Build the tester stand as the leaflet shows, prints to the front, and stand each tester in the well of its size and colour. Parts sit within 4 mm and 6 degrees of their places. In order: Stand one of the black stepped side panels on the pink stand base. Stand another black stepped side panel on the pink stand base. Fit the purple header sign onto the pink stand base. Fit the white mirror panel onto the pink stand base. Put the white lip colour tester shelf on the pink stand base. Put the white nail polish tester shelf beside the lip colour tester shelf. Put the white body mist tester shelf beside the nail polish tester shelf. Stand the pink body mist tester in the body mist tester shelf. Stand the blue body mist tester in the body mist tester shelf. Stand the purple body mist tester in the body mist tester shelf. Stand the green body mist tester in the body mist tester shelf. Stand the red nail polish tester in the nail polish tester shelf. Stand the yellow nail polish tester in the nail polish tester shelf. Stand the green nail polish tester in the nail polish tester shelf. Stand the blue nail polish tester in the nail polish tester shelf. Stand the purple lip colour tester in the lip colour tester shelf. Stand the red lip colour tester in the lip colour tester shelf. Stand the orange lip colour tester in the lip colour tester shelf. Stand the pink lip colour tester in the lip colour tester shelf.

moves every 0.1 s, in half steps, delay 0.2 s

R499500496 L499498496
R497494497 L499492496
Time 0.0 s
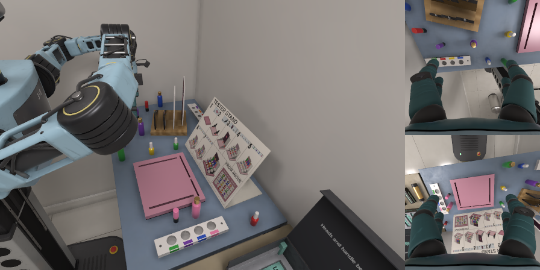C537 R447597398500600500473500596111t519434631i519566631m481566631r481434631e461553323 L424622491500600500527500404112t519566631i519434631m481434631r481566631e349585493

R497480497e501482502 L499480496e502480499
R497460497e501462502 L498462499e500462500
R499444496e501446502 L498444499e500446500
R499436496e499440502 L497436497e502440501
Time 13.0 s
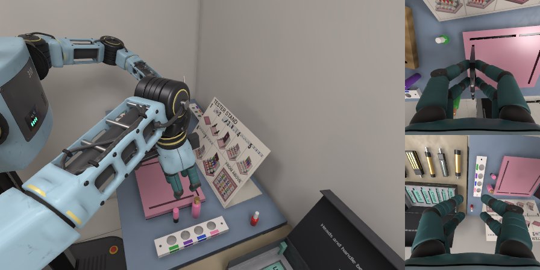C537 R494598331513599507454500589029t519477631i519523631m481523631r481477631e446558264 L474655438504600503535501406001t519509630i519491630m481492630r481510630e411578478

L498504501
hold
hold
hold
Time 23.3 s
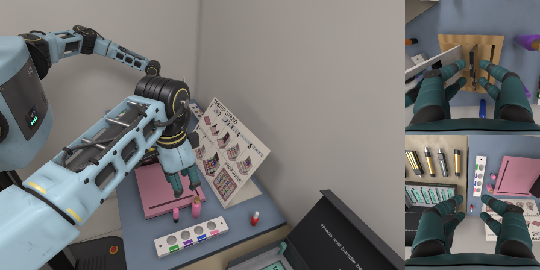C537 R494598332513599507454500589029t519477631i519523631m481523631r481477631e446558264 L457657506517599501402517492022t519519631i519481631m481481631r481519631e377573495

hold
hold
hold
L499498496
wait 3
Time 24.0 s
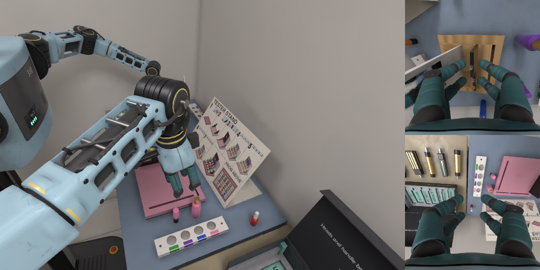C537 R494598332513599507454500589029t519477631i519523631m481523631r481477631e446558264 L457658506517599501402517492022t519519631i519481631m481481631r481519631e378573495

L503520495
L507540494
L509552494
L507550496t500495500i500505500m500504500r500494500
L504534499
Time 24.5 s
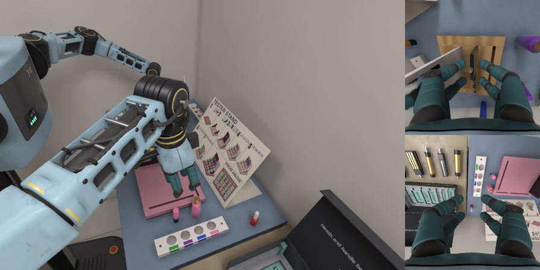C537 R494598332513599507454500589029t519477631i519523631m481523631r481477631e446558264 L458662505517599501402517492022t519519631i519481631m481481631r481519631e381575494

Lt500495500m500504500r500494500
Lt500495500i500505500m500504500r500494500
Lt500495500i500505500m500504500r500494500
Lt500495500m500504500r500494500
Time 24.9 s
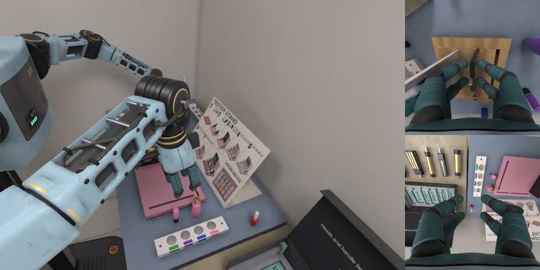C537 R494598332513599507454500589029t519477631i519523631m481523631r481477631e446558264 L459667505517599501402517492012t519514631i519485631m481485631r481514631e383577493

Lt500495500i500505500m500504500
Lt500499500i500500499m500502500r500499499
Lt500492496i500513494m500512495r500486493
Lt500485491i500525486m500523487r500475485
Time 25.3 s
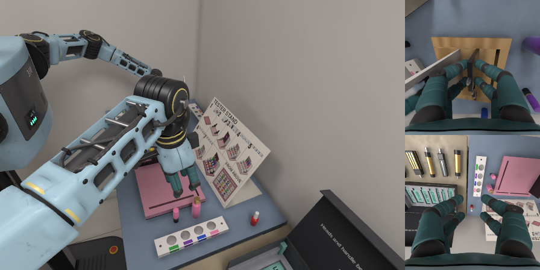C537 R494598332513599507454500589029t519477631i519523631m481523631r481477631e446558264 L459667505517599501402517492005t519510632i519488632m481488631r481510632e383577493

L498496499t500479487i500533479m500531480r500467478
L498474499t500480489i500532480r500468479
L497446497r500469480
L494422491500494500500t500482490
L482410480500486500500
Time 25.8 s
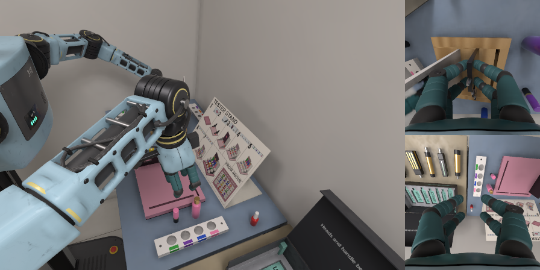C537 R494598332513599507454500589029t519477631i519523631m481523631r481477631e446558264 L458667505516599501402517492002t519507630i519489631m481490630r481508631e382576493

L461414455501466502500
L445422426499446502500
L452424397497428503500
L471418377495420503500e488480503
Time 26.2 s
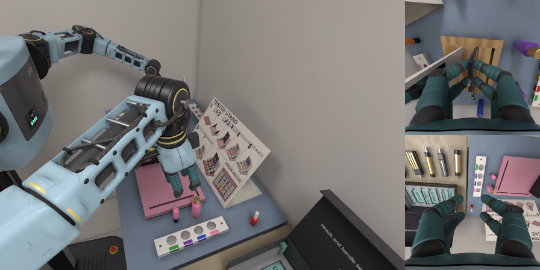C537 R494598332513599507454500589029t519477631i519523631m481523631r481477631e446558264 L456653502517599503403517484001t519508630i519490630m481490630r481508631e375572495

L496416367495416503500e529478501
L511420363495418503500e557480495
L517432369497422503500
L516444380497430503500
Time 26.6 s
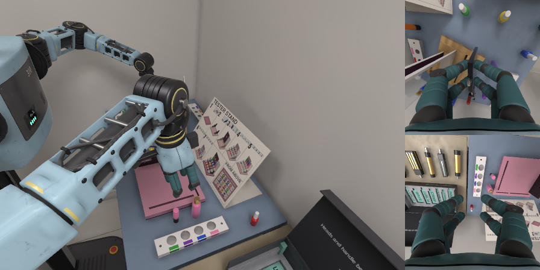C537 R493598332513599507454500589029t519477631i519523631m481523631r481477631e446558264 L451640484514599507418515445001t519508630i519490630m481490630r481508631e370568496

L512460404496444501500
L506474430496460501500
L501486458498476501500
hold
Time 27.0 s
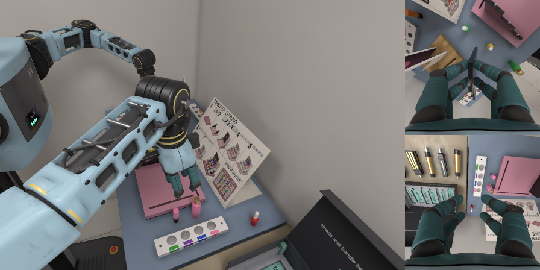C537 R494598332513599507454500589029t519477631i519523631m481523631r481477631e446558264 L454630464509599510447513416001t519508630i519490630m481490630r481508631e382566494

hold
hold
hold
hold
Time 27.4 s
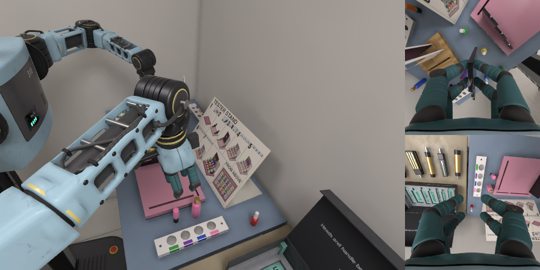C537 R494598332513599507454500589029t519477631i519523631m481523631r481477631e446558264 L454629458508599510456512411001t519508630i519490630m481490630r481508631e385566493

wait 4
B499496495
B497486481
B495473464
B493465452
B492463449
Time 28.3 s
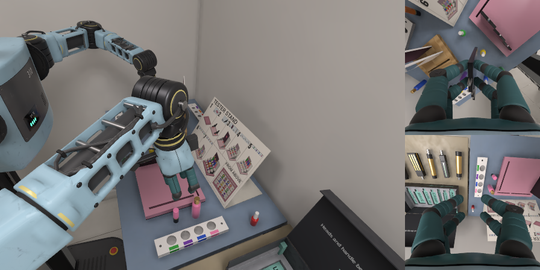C537 R492598325514599506457501590029t519477631i519523631m481523631r481477631e441558253 L458630453508599508453511412001t519508630i519490630m481490630r481508631e393566486

B493468457
B496480474
hold
hold
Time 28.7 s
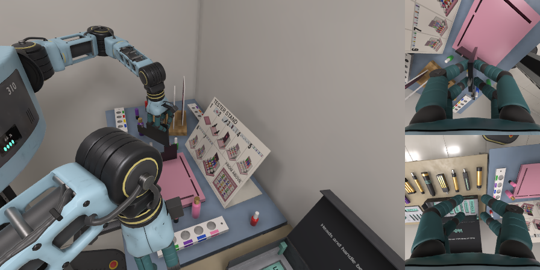C537 R487599291514599506469499595029t519477631i519523631m481523631r481477631e429558234 L469628422509599509442513419001t519508630i519490630m481490630r481508631e407566471

hold
hold
hold
hold
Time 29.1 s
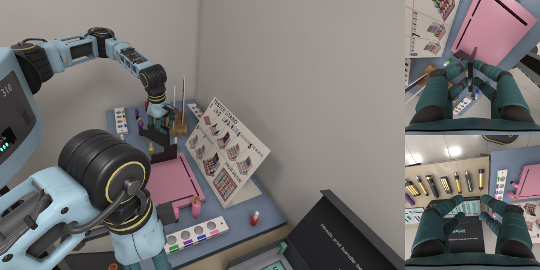C537 R486598292514599504471500596029t519477631i519523631m481523631r481477631e428558232 L470630424509599507441512420001t519508630i519490630m481490630r481508631e408566469

L496496493
hold
hold
hold
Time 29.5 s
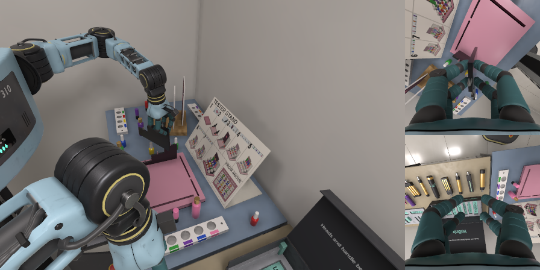C537 R486598289514599505471499596029t519477631i519523631m481523631r481477631e427558232 L470629421509599509441512420001t519508630i519490630m481490630r481508631e408566468

Lm500530480
hold
hold
L509508481500486500500
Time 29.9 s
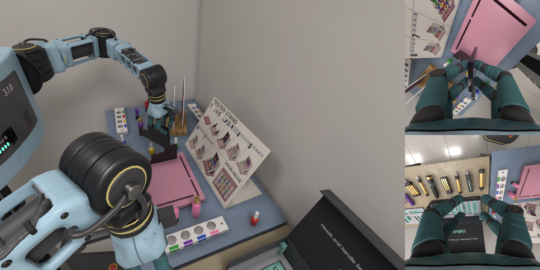C537 R486598290514599504471500596029t519477631i519523631m481523631r481477631e427558232 L470629422509599508441512420001t519508630i519490630m481490630r481508631e408566469

L524522465498470501500
L544540439498450501500
L559550418496434499500
L567558401496424499500
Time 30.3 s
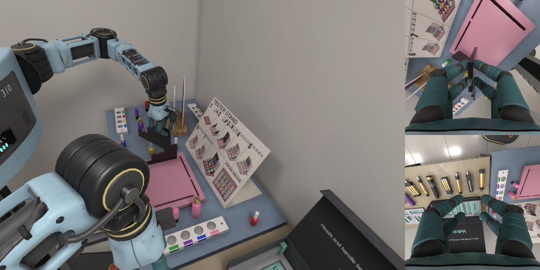C537 R486598290514599505471500596029t519477631i519523631m481523631r481477631e427558232 L471631419509599508447512416001t519508630i519490630m481490630r481508631e412566467

L571562392495418497500
L570564390497416497500e593534390
L569564393497418495500
L562564407497426495500
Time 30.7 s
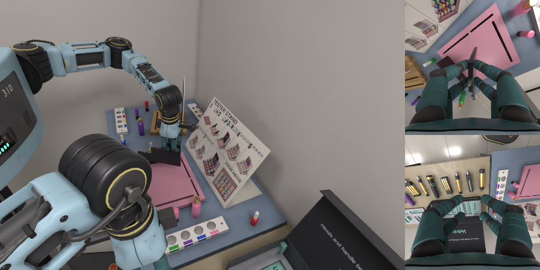C537 R486598290514599504471500596029t519477631i519523631m481523631r481477631e427558232 L483640405504599509484510402001t519508630i519490630m481490630r481508631e428571454

L552562422497438495500
L536554447497458495500
L519546470499476496500
L505528488
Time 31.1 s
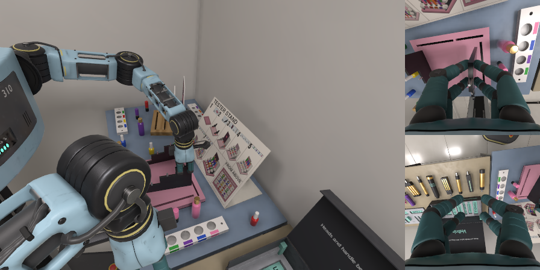C537 R486598290514599505471500596029t519477631i519523631m481523631r481477631e427558232 L494651389501600509528509404001t519508630i519490630m481490630r481508631e440578436

L499514498
hold
hold
L498498501498500499500
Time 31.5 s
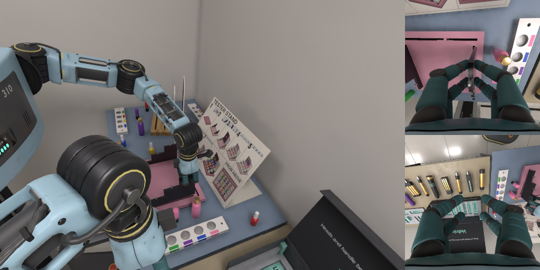C537 R486598290514599505471500596029t519477631i519523631m481523631r481477631e427558232 L496657385501600509538508408001t519508630i519490630m481490630r481508631e441581430

hold
hold
hold
hold
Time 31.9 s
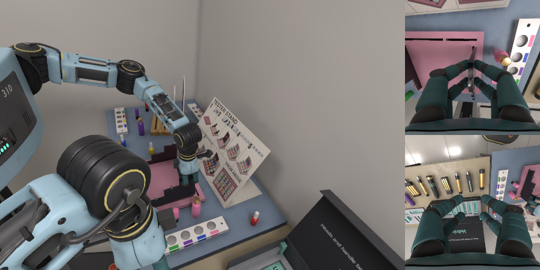C537 R486598290514599505471500596029t519477631i519523631m481523631r481477631e427558232 L497658385502600508538507408001t519508630i519490630m481490630r481508631e441582431

Lt500482491i500531480r500470481
L497498503
hold
hold
L497498503
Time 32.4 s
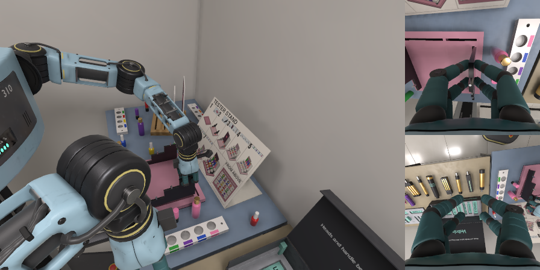C537 R486598290514599505471500596029t519477631i519523631m481523631r481477631e427558232 L496658385502600508538507408001t519508630i519491630m481490630r481508631e441582431

hold
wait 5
L499500502
L501504502498498501500
L502508501
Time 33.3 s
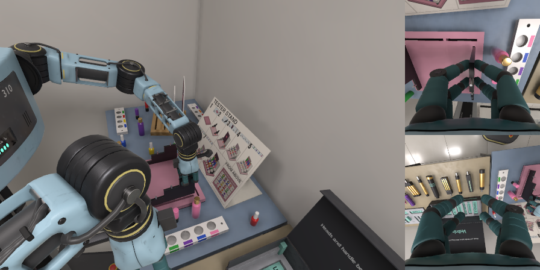C537 R486598290514599505471500596029t519477631i519523631m481523631r481477631e427558232 L496658385502600508538507408001t519508630i519491630m481491630r481508631e441582431

L502510501498498501500
L501510502
L499512502
L497512503
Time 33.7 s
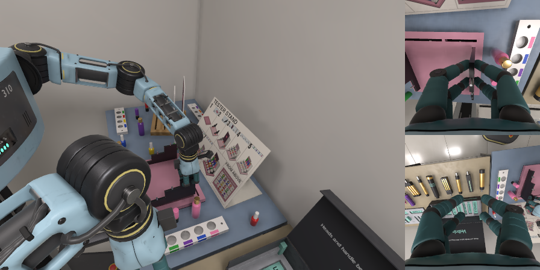C537 R486598290514599505471500596029t519477631i519523631m481523631r481477631e427558232 L497659385502600507539506408001t519508630i519491630m481491630r481508631e441582430

hold
hold
L500500506
L503498510t500481490i500529482r500469480
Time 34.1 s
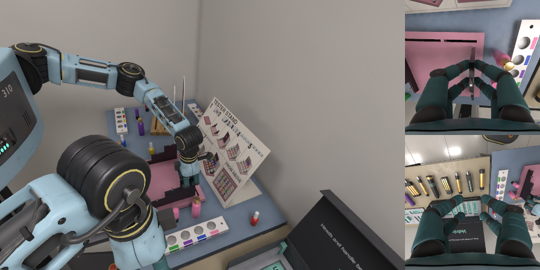C537 R486598290514599505471500596029t519477631i519523631m481523631r481477631e427558232 L497661385502600507539506408001t519508631i519491630m481491630r481508631e441583430

L504498514
L504498514
L506498513
L507498512
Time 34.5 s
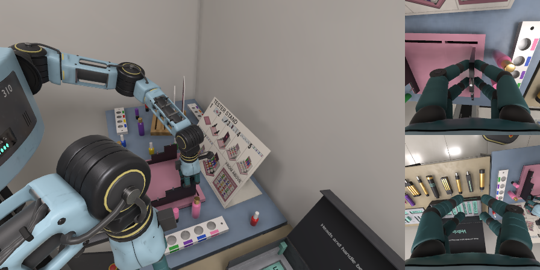C537 R486598290514599505471500596029t519477631i519523631m481523631r481477631e427558232 L498661387502600507539506408001t519508630i519491630m481491630r481508631e441584430

L507498512
L507498511
L506500507
hold
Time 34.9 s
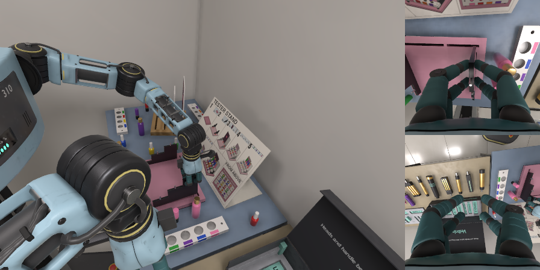C537 R486598290514599505471500596029t519477631i519523631m481523631r481477631e427558232 L500661388502600507539506408001t519508630i519491630m481491630r481508631e441584430

L496500499
L491500496
L488502495
L486502493
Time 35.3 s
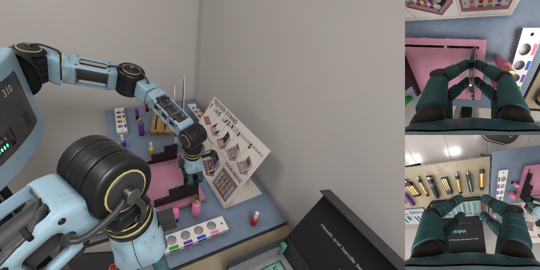C537 R486598290514599505471500596029t519477631i519523631m481523631r481477631e427558232 L500661388502600507539506408001t519508630i519491630m481491630r481508631e441584430

L486502493
L486500493
L486500493499500502500
L486498495
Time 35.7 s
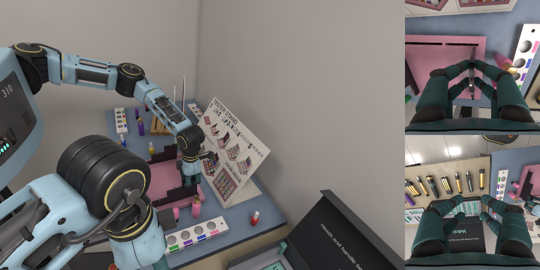C537 R486598290514599505471500596029t519477631i519523631m481523631r481477631e427558232 L499662387502600507539506408001t519508630i519491630m481491630r481508631e441584430

L484498496499500502500
L484498496e502494499
hold
hold
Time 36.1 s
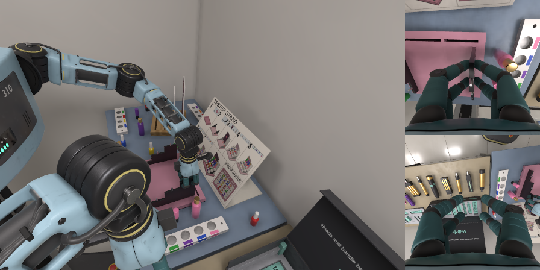C537 R486598290514599505471500596029t519477631i519523631m481523631r481477631e427558232 L497662386501600507539506408001t519508630i519491630m481491630r481508631e440584430

L496502501499500502500
L499506502499500504500
L499510502497500505500
L501510502497500505500
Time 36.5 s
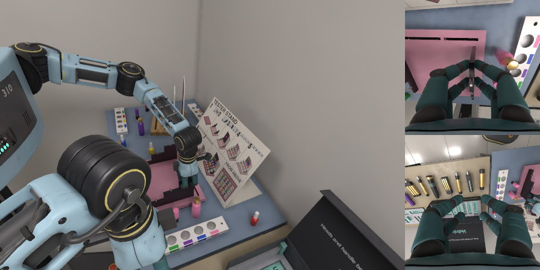C537 R486598290514599505471500596029t519477631i519523631m481523631r481477631e427558232 L496663386500600506539506408001t519508630i519491630m481491630r481508631e441584430

L499512502
L498510501
L498512501
L499512502501500502500
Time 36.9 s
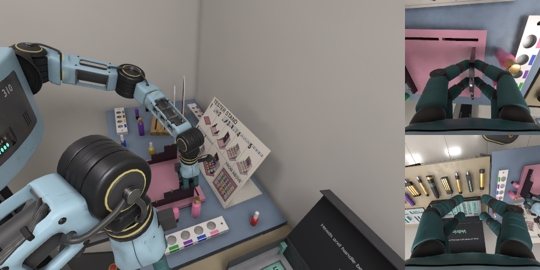C537 R486598290514599505471500596029t519477631i519523631m481523631r481477631e427558232 L497665386498600505539506408001t519508630i519491630m481491630r481508631e441585429

L501512502
L501510502
hold
L499502502
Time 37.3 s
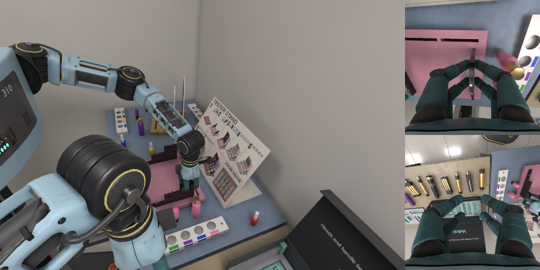C537 R486598290514599505471500596029t519477631i519523631m481523631r481477631e427558232 L497667386497600506539506408001t519508630i519491630m481491630r481508631e441586427

hold
hold
L499498502
hold
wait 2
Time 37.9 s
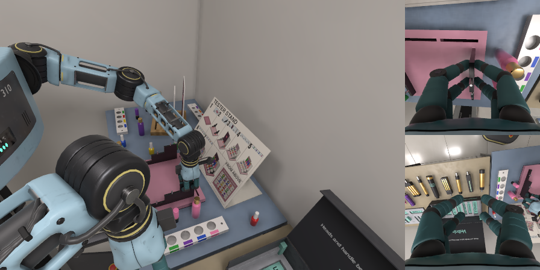C537 R486598290514599505471500596029t519477631i519523631m481523631r481477631e427558232 L497667386497600506539506408001t519508630i519491630m481491630r481508631e441586427

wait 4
Lt500482491i500527485m500526484r500471482
Lt500492496i500513494m500513494r500486493
Lt500501500i500499500m500499500r500501500
Lt500503500i500497500m500497500r500503500
Lt500504500i500496500m500496500r500504500
Lt500507500i500493500m500493500r500508499
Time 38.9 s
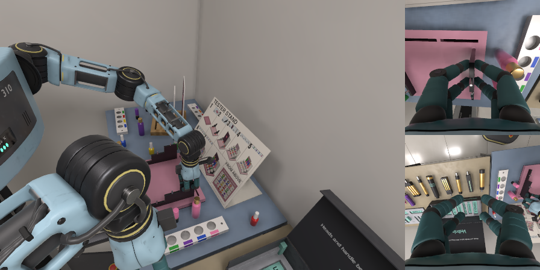C537 R486598290514599505471500596029t519477631i519523631m481523631r481477631e427558232 L497667386497600506539506408003t519509631i519490630m481490630r481509631e441586427

Lt500507500i500493500m500492500
Li500496501m500496501r500505500
Lt500502500
L496482501
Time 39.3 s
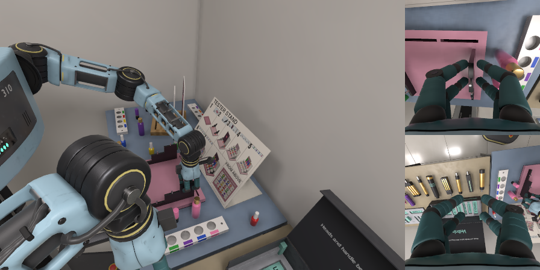C537 R486598290514599505471500596029t519477631i519523631m481523631r481477631e427558232 L497667386497600506539506408016t519516631i519484630m481483630r481516631e441586427

L497460503
L492436510500504500500
L488420524498512501500
L473412553498532501500
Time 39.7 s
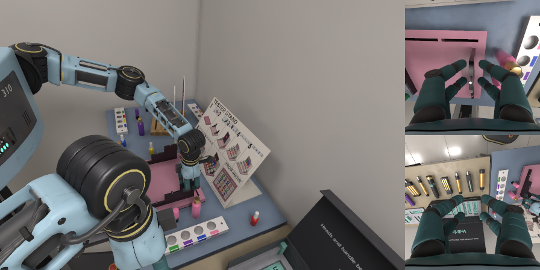C537 R486598290514599505471500596029t519477631i519523631m481523631r481477631e427558232 L497663386497600506539506408020t519518631i519482631m481482631r481518631e441584429

L458412584500552500500e461452595
L446414609500566500500e443450611
L439416622501574502500t500501500i500499500m500499500r500501500e430448610
L436418625501578502500
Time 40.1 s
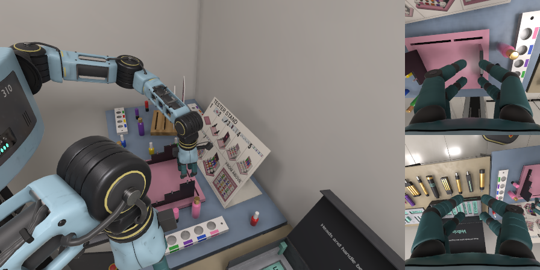C537 R486598289514599505471500596029t519477631i519523631m481523631r481477631e427558232 L494651393499600505525505403020t519518631i519482631m481482631r481518631e438579439

L436418625501578504500
L436418625501578504500
L438418624499578504500
L438418624499580502500
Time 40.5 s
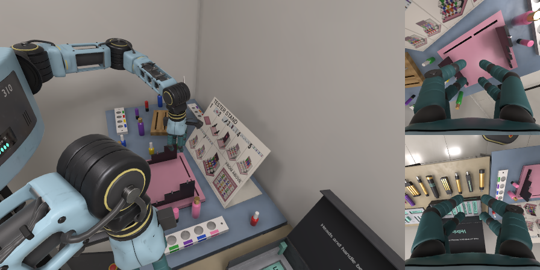C537 R486598290514599505471500596029t519477631i519523631m481523631r481477631e427558232 L483635416502600505476506403021t519519631i519481631m481481631r481519631e420569462

L436416625501580502500
L436416625501578502500
L436418625501578504500
L438418624501578504500
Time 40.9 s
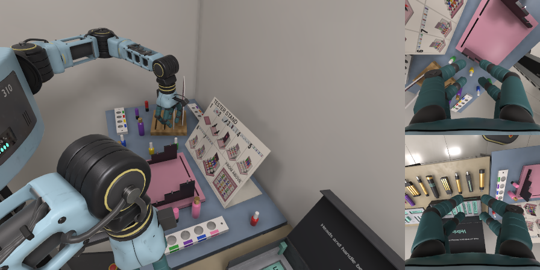C537 R486598290514599505471500596029t519477631i519523631m481523631r481477631e427558232 L474623434504600504440505420022t519519631i519481631m481481631r481519631e405566470

L438418624501578504500
L442422615501574502500
L447432603501566502500
L458444582501552502500
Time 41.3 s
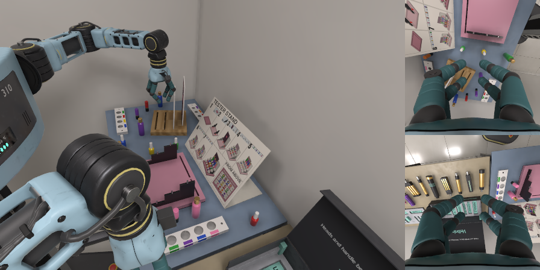C537 R486598290514599505471500596029t519477631i519523631m481523631r481477631e427558232 L464609454505600502411505454022t519519631i519481631m481481631r481519631e388564475

L468458560502540501500
L479474539502524501500
hold
hold
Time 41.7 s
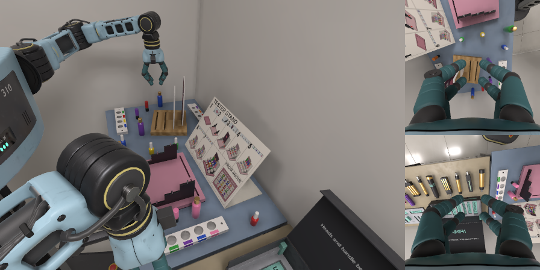C537 R486598290514599505471500596029t519477631i519523631m481523631r481477631e427558232 L457599469505600500401505486022t519519631i519481631m481481631r481519631e380564475

hold
hold
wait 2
L497498497
hold
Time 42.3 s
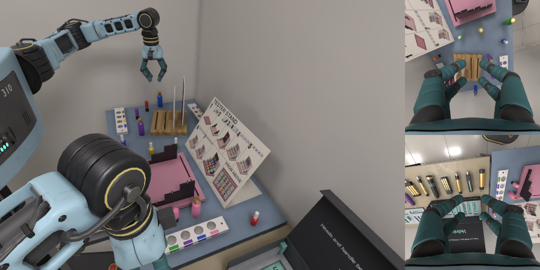C537 R486598290514599505471500596029t519477631i519523631m481523631r481477631e427558232 L455598472504600501401504491022t519519631i519481631m481481631r481519631e379564475

L499498496
hold
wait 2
B501501500
B506508500
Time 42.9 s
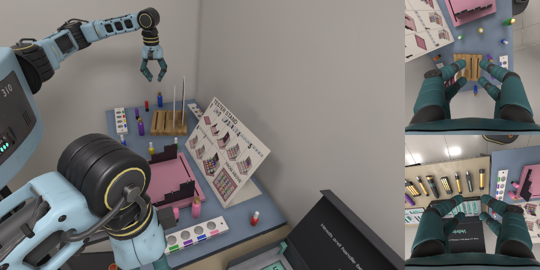C537 R486598290514599505471500596029t519477631i519523631m481523631r481477631e427558232 L456598472504600501401504491022t519519631i519481631m481481631r481519631e380564475

B514518500
L502504506 B522528500
B529537500
B534544500
